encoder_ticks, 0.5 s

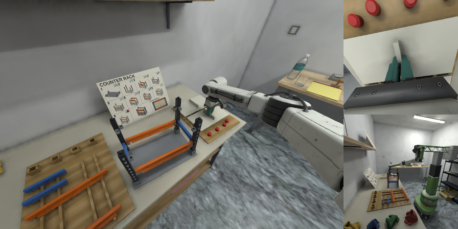R joints 65 71 -93 59 75 -78 0, 828 -422 45, 0 0 -100, 6 100 0, 10. Torso joints 488. Base. Head -37 43. Camera 508 145 594, 58 -44 -68, -60 -80 0
2782,2859,989,2718,2903,1164,2045,10,488,0,0,2048,1625,2537

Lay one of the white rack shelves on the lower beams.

2806,2897,987,2775,2928,1135,2072,0,488,0,0,2048,1624,2535
